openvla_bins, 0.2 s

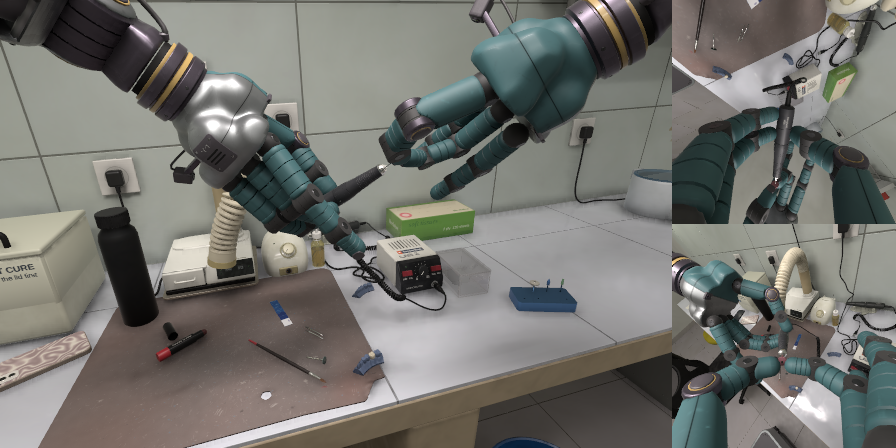R 86 -88 503, -74 42 53, 58 -1 81, 6, tips 0 -20 207, 37 132 228, 0 13 210, -37 132 228. L -18 -45 562, 68 47 56, -8 -72 69, 20, tips 0 23 232, 37 -20 234, 0 -24 233, -37 -124 232. Camera 1198, -4 -93 -38

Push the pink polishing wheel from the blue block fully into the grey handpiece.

128 128 128 128 128 128 11 128 124 129 128 128 128 128 131 129 128 128 128 128 128 128 128 128 128 6 128 128 128 128 128 128 128 128 128 128 128 128
